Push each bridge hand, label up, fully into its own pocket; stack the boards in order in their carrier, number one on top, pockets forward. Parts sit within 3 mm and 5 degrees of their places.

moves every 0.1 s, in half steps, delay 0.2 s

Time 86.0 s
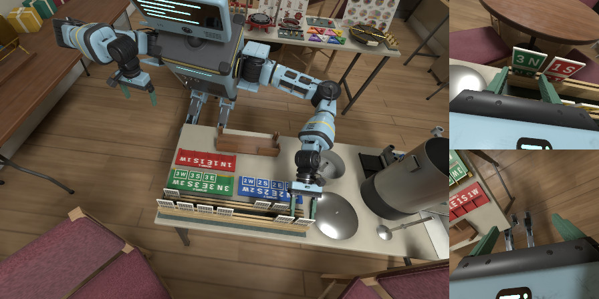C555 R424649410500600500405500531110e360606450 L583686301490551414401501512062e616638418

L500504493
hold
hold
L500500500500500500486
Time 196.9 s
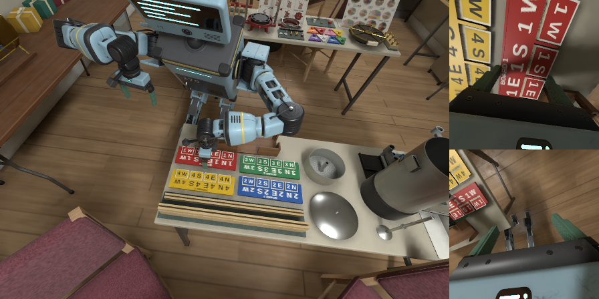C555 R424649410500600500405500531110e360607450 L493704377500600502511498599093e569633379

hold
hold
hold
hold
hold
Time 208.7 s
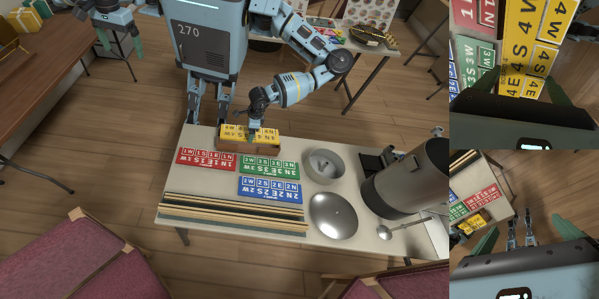C555 R424598410500600500405500531110e369575452 L543688404500600500507500600093e612606425

L497510486
L499514494
L500524500
L500530500
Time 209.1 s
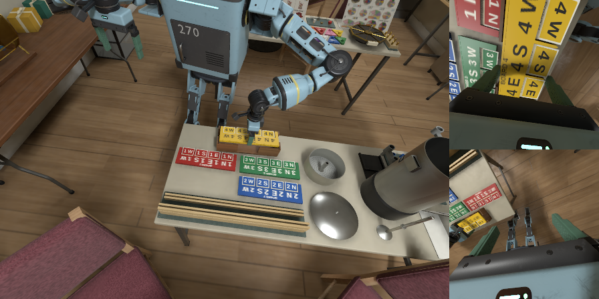C555 R424598410500600500405500531110e369575452 L542690401500600500507500600093e611607424

L500532500e491508492
L500530500
L499530497
L500530500
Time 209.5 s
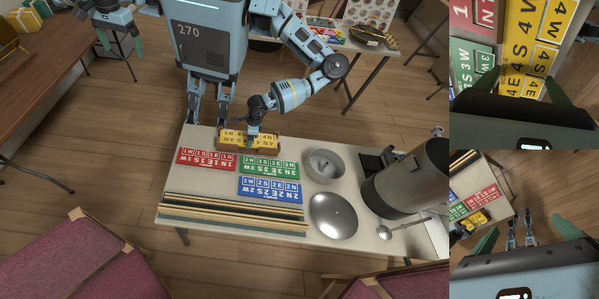C555 R424598410500600500405500531110e369575452 L542698401500600500508500600093e609610423

L500522500
R500500500 L500514500
L500506500
L500502500501500498509
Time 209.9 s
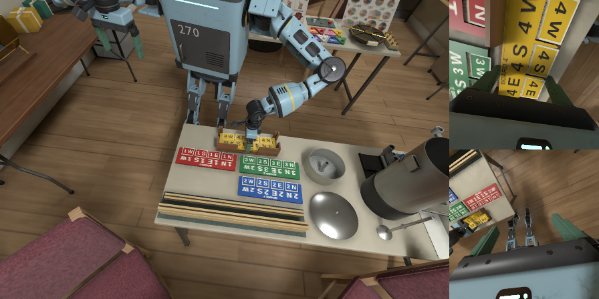C555 R424598410500600500405500531110e369575452 L542703401500600500508500600093e608612422

hold
hold
hold
hold
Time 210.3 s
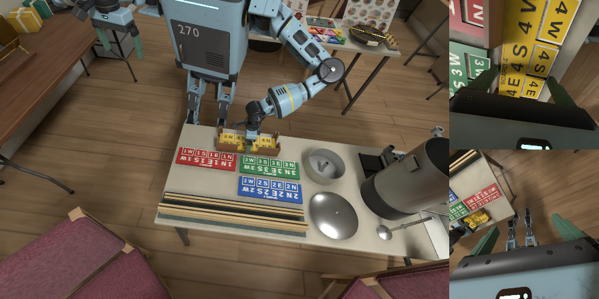C555 R424598410500600500405500531110e369575452 L542703401501600501508499600102e608613422

hold
L502480501
L503458499
L507438493
L515426481
L535434454500502500500
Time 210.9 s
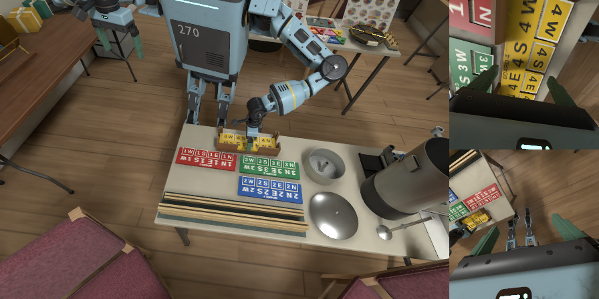C555 R424598410500600500405500531110e369575452 L543695401500600500507500600102e610609423

L553452429
L565474414500502500500
L569492409
L567510412499502502500
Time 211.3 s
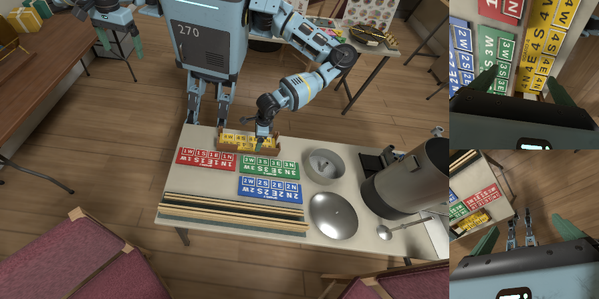C555 R424598410500600500405500531110e369575452 L554684387501600500509500600102e614601425

L560528422499504502500
L540546445
L521558471
L507550490
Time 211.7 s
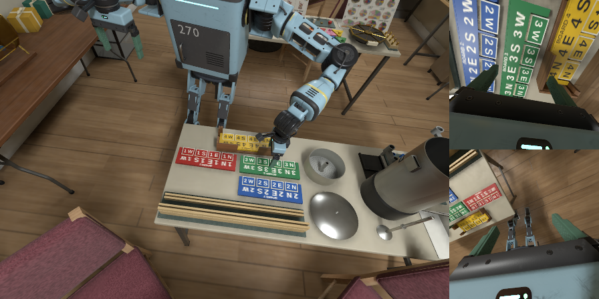C555 R424598410500600500405500531110e369575452 L566689370499600500511500599102e612603424

L501532498
L500516500
Le498496496
hold
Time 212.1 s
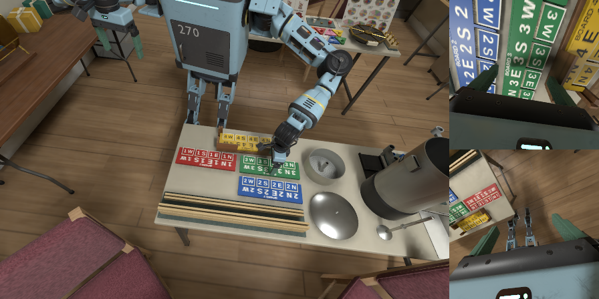C555 R424598410500600500405500531110e369575452 L567697369500600500511500599102e610606422

hold
hold
hold
hold
L500518500
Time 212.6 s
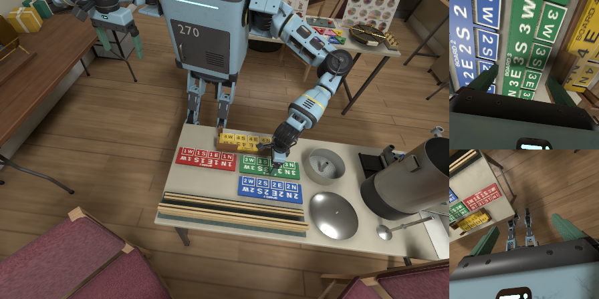C555 R424598410500600500405500531110e369575452 L567697369500600500511500599102e610606422

L499534497
L498538499501500498500
L498532499
L500522500
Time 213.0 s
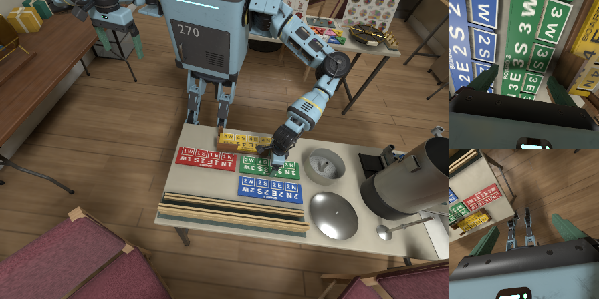C555 R424598410500600500405500531110e369575452 L567703368500600500511500599102e608609421

L500514500
hold
L500502500
hold
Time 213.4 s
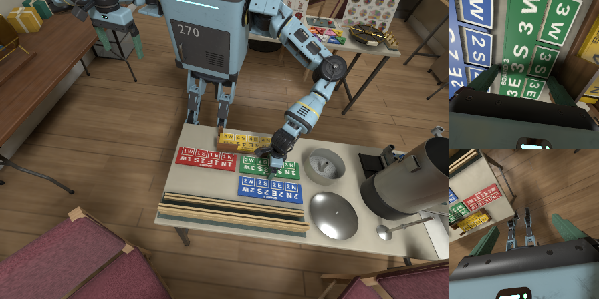C555 R424598410500600500405500531110e369575452 L567707368500600500511500599102e607610420

L501500498500500500488
hold
hold
hold
hold
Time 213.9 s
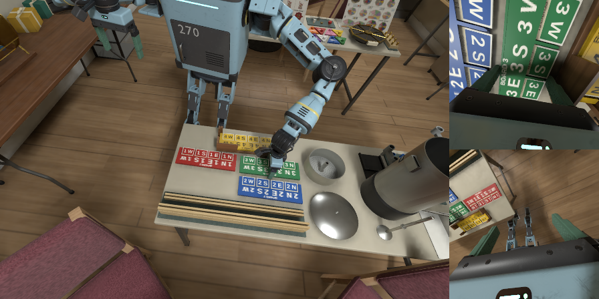C555 R424598410500600500405500531110e369575452 L567707368500600500511499599093e607610420

L500494500
L500486500502500501507
L500474500513500499500
L500462500521500497500
L497450501521500497500
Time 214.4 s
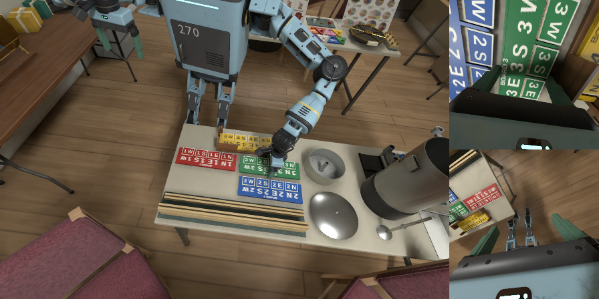C555 R424598410500600500405500531110e369575452 L567705368500600502511498599093e607610420

L495442504517500499500
L491436513512500500500
L484434525508500498500
L471442541506500499500
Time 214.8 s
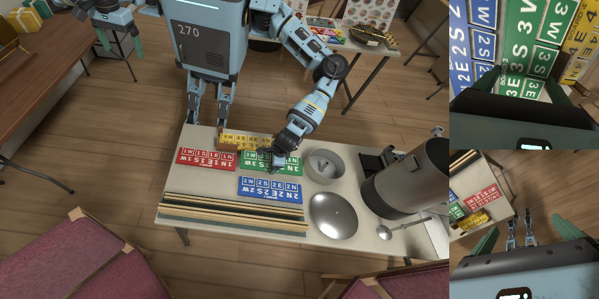C555 R424598410500600500405500531110e369575452 L566692370502598517511483598093e606606418

L460458558504498500500
L456476567e513484509
L452490571503498499500
L453500569500498500500
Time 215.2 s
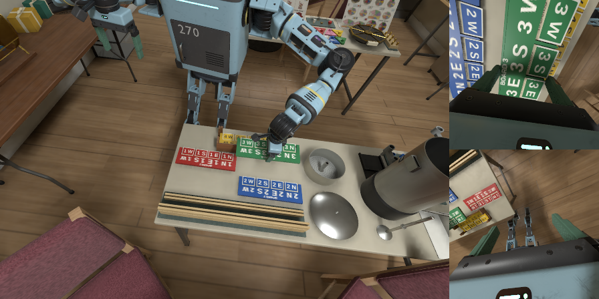C555 R424598410500600500405500531110e369575452 L558682381502598520510480598093e610602420

L454506568497498501500
L460510562494498501500
L465512554492500502500
L471512541492500502500
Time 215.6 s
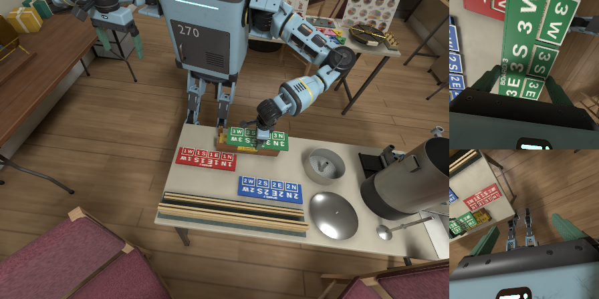C555 R424598410500600500405500531110e369575451 L548683396502598518508482598093e611603422

L478512531487500501500
L486516522480500501500
L493516515477500502500
L497508505484498502500
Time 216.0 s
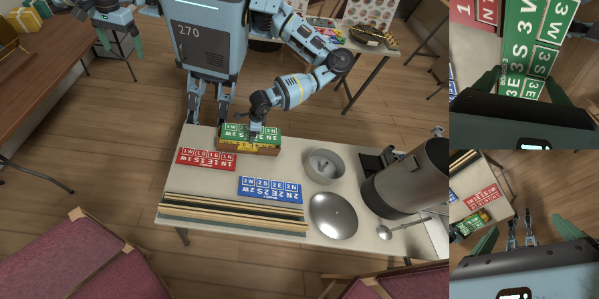C555 R424598410500600500405500531110e369575451 L543687403501600507508493599093e612605423

hold
L500498500
hold
hold
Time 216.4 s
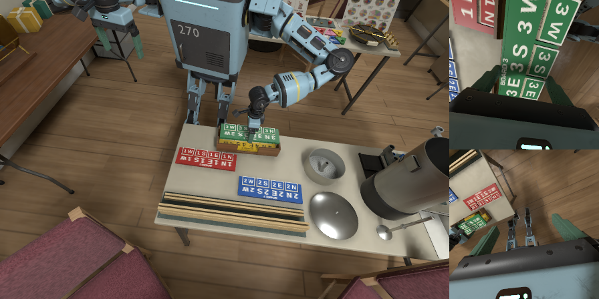C555 R424598410500600500405500531110e369575451 L543688404500600500507500600093e612605424

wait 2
L498502492
L496506483
L497510486
L498516492
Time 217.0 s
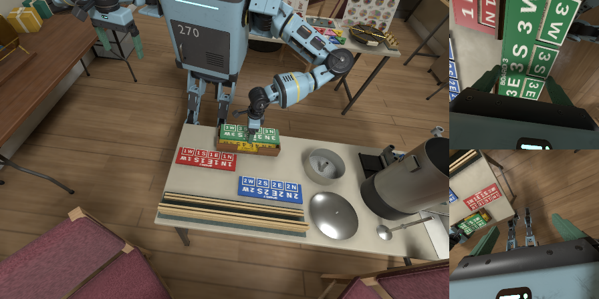C555 R424598410500600500405500531110e369575451 L543689402500600500507500600093e612606424

L498526499
L500534500
L502538501
L500536500
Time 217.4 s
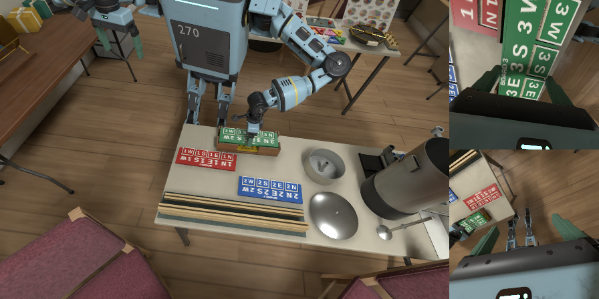C555 R424598410500600500405500531110e369575451 L542694401500600500507500600093e610609423

L500526500
L500514500500500500500
L500506500
L500502500500500500510
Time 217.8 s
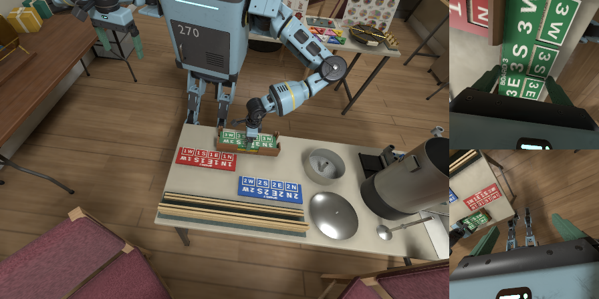C555 R424598410500600500405500531110e369575451 L542700401500600500507500600093e609611422

L500500500500500500509
hold
hold
hold
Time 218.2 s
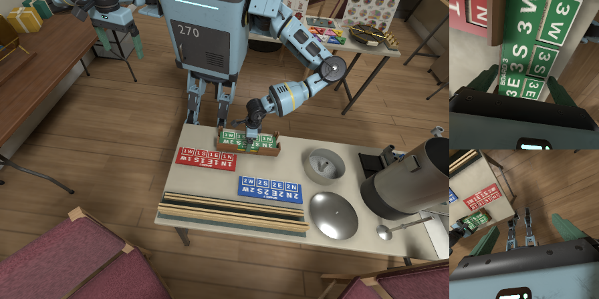C555 R424598410500600500405500531110e369575451 L542701401500600500507500600102e609612422

hold
L500480500
L500458496
L509442475
L520438451
L528452420500502500500
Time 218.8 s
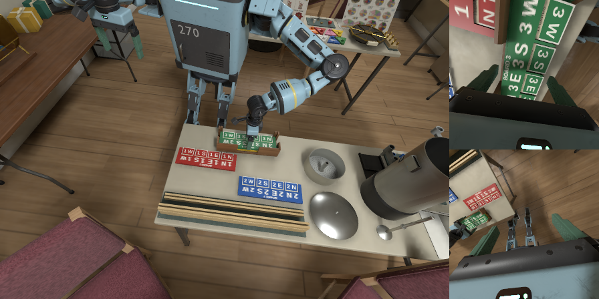C555 R424598410500600500405500531110e369575451 L543693399500600500507500600102e610608423

L535470399e494478484
L540484387500502500500
L541492386500502500500
L541500386500502500500
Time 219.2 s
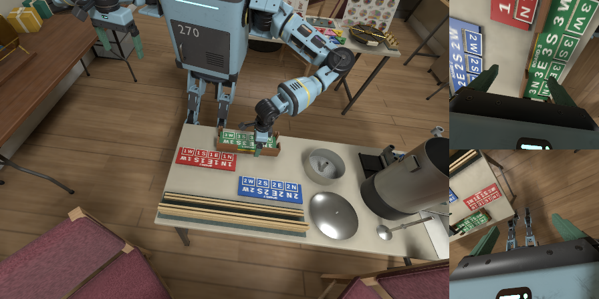C555 R424598410500600500405500531110e369575452 L551685378500600500508500600102e610603420

L541504386500502500500
L540510387498502499500
L536522397498504499500
L527538422
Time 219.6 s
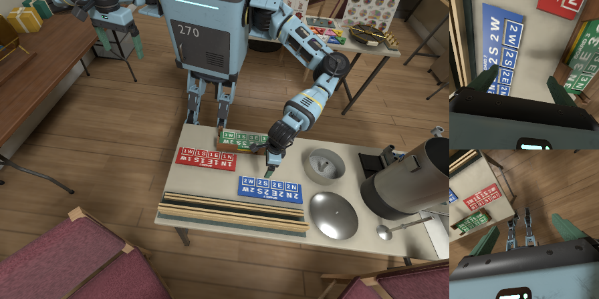C555 R424598410500600500405500531110e369575452 L560686353500600501510499599102e601606413

L518550450
L511548476
L504534493
L500518500
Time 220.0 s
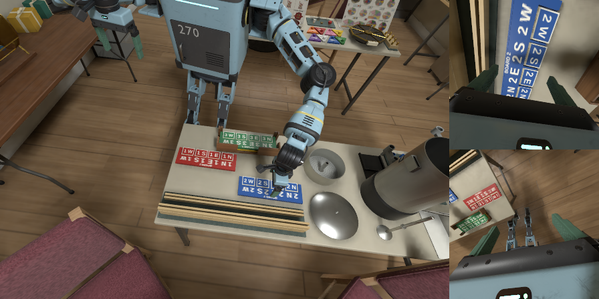C555 R424598410500600500405500531110e369575452 L564695341500600501511499599102e591612407

hold
hold
hold
hold
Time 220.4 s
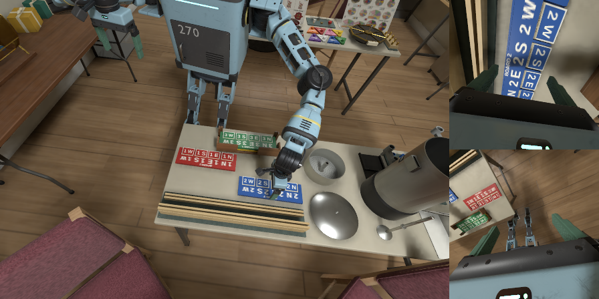C555 R424598410500600500405500531110e369575452 L564697341501600500511500599102e591613407

L500502500
hold
L500500500
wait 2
L500518500500502500500
L502534501
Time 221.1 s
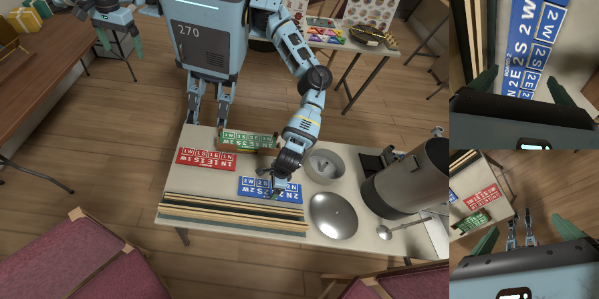C555 R424598410500600500405500531110e369575452 L564698341501600500511500599102e591613407

L500538500e482512495
L501532498
L501522498500502500500
L501516503
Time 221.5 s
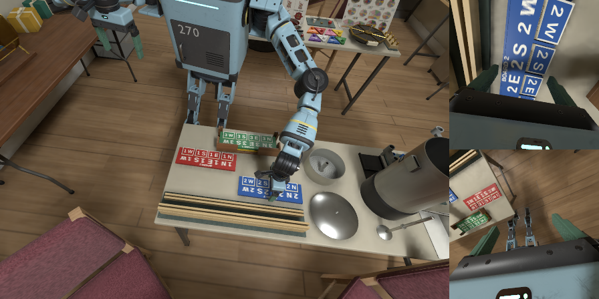C555 R424598410500600500405500531110e369575452 L564705340500600500512500599102e587616406

L498506499
L500502500
hold
hold
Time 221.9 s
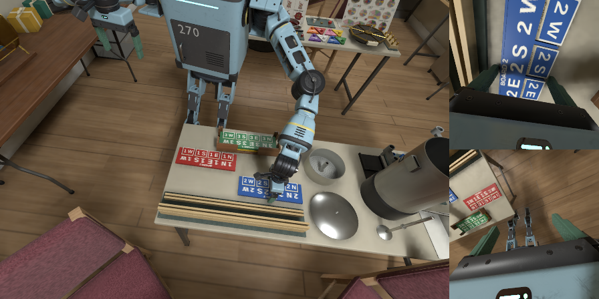C555 R424598410500600500405500531110e369575452 L564707341500600501513499599102e586617406

L500500500500500500488
hold
hold
hold
hold
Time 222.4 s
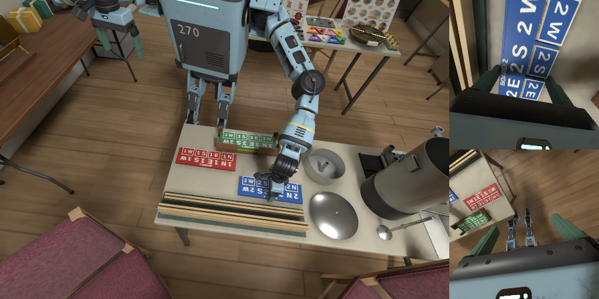C555 R424598410500600500405500531110e369575452 L564707341500600501513499599093e586617406

L500494500
L500486500503500499507
L501474498510500499500
L500462500518500498500
L496450502518500498500
L496440507516500498500
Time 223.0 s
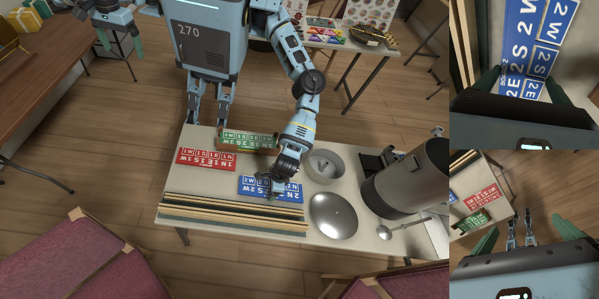C555 R424598410500600500405500531110e369575452 L564703341501600506513494599093e584615404

L493436522513498499500
L488436537508498498500
L482446557506498499500
L475462575507498500500e556474527
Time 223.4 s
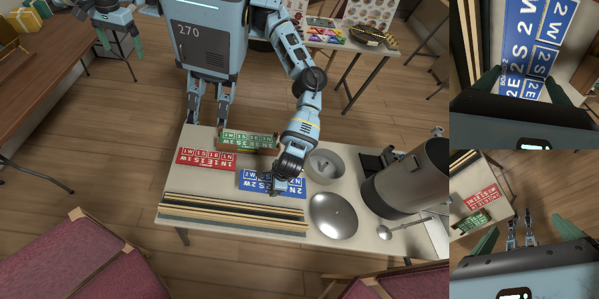C555 R424598410500600500405500531110e369575452 L563690344502599517512483598093e588609404

L473478582
L472486584504498500500
L471490586
L472498587502498501500
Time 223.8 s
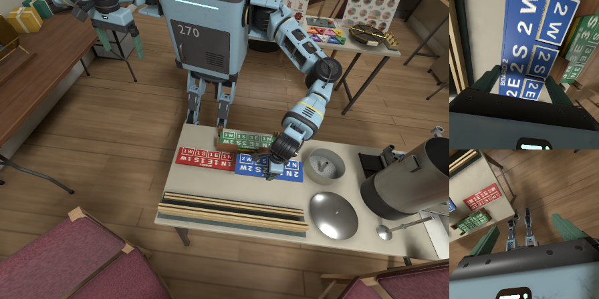C555 R424598410500600500405500531110e369575451 L558683360503598520511480597093e599605411

L472502587500498500500
L471504586497498501500
L471508586497498501500
L473510582497498501500
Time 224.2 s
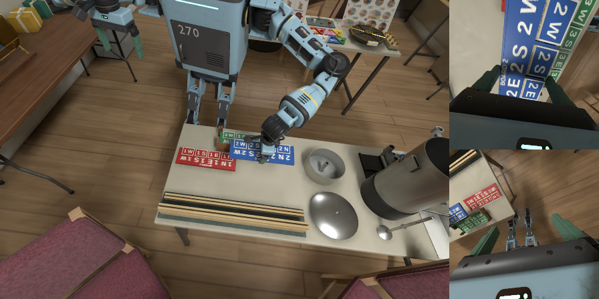C555 R424598410500600500405500531110e369575451 L551682379503598519509480598093e607604417

L475510572494498501500
L479510562492500502500
L482510553492500502500
L486512541489498502500
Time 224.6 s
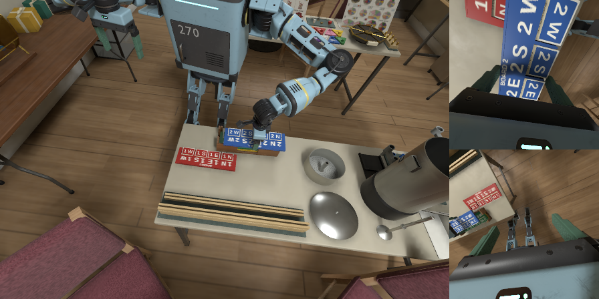C555 R424598410500600500405500531110e369575451 L546684396502599515508485599093e610605421

L493514526483500501500
L495512516480500501500
L497506508487500501500
L499502502494500501500
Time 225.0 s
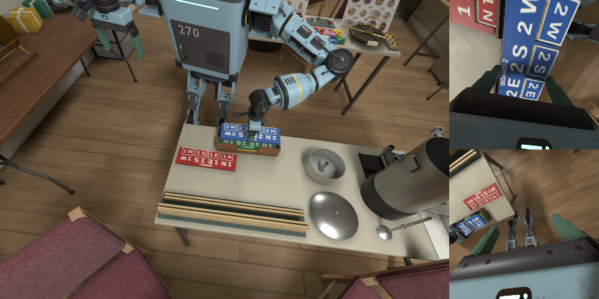C555 R424598410500600500405500531110e369575451 L543687404501600504508496600093e612606424

hold
hold
hold
hold
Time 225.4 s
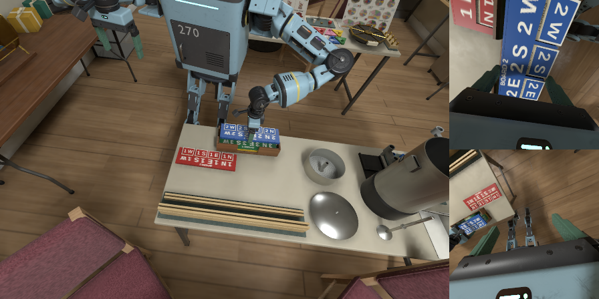C555 R424598410500600500405500531110e369575451 L543688404500600500508500600093e612606424

L500498500
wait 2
L497502491e494496491
L495504482
L495510485
L499516494
L501520498
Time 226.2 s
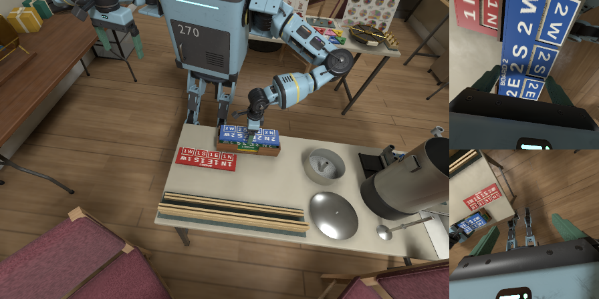C555 R424598410500600500405500531110e369575452 L542689402500600500508500600093e611606423

L500522500
L500524500
L500524500
L500520500
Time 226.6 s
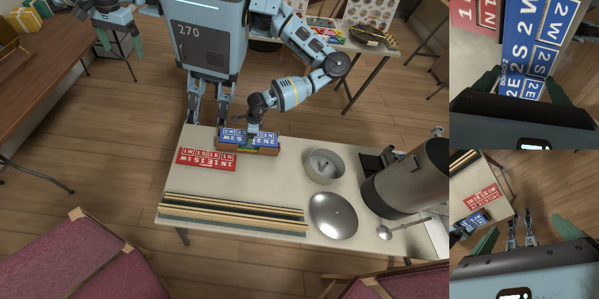C555 R424598410500600500405500531110e369575452 L542694401500600500508500600093e610608422

L500514500
L500506500
L500500500500500500510
L500500500500500500509
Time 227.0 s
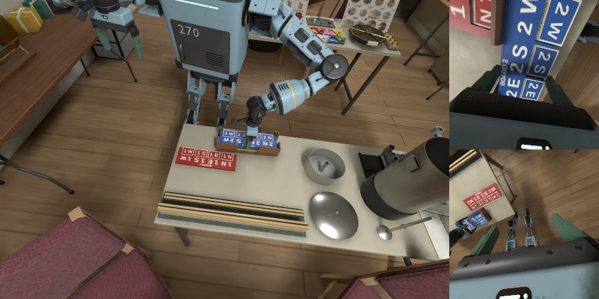C555 R424598410500600500405500531110e369575452 L542698401500600500508500600093e609610422

hold
L500500500
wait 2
L498478499
L492458497
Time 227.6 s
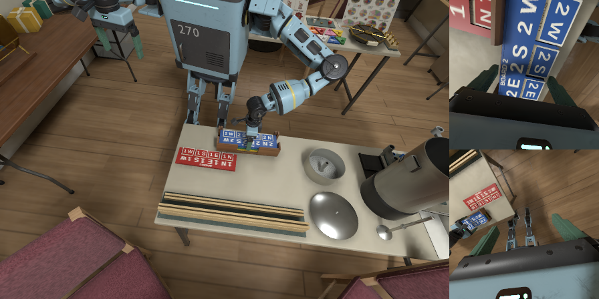C555 R424598410500600500405500531110e369575452 L542698401500600500508500600102e609610422

L468452484
L438456471500502500500
L413468458
L397482450501502498500
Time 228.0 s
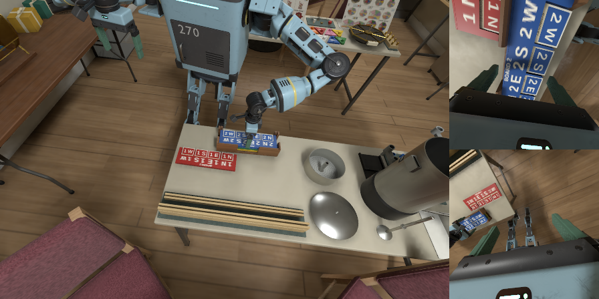C555 R424598410500600500405500531110e369575452 L537689399500600500508500600102e606609418

L389492447e402526434
L389500447500502500500
L393508448499504502500
L400518452499504502500
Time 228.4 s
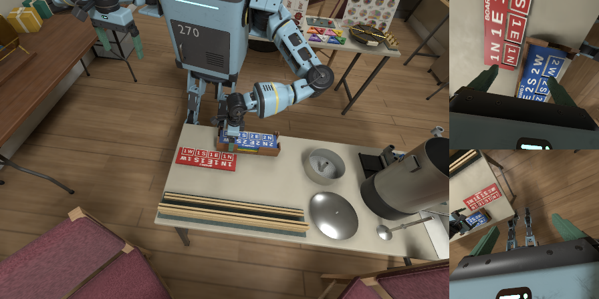C555 R424598410500600500405500531110e369575452 L514686388501600500509500600102e584615404

L422534462
L450546475499502502500
L476546489
L493534496
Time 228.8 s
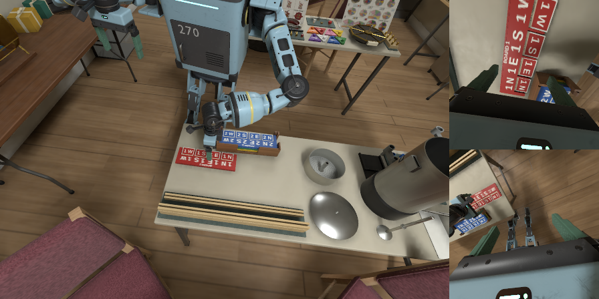C555 R424598410500600500405500531110e369575452 L495691379501600501512499599102e566621400

L501518498
L502506501
hold
hold
